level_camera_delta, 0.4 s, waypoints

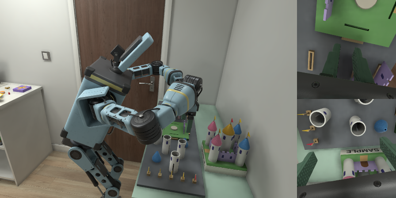R 208 459 777, -1 100 1, 0 -1 100, 110. L 245 587 1159, 1 100 0, -99 1 16, 22. Base. Camera 1570, 2 40 92, 100 -5 0

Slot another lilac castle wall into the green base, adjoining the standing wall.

R500500499 L460493617500500501500 B500500500
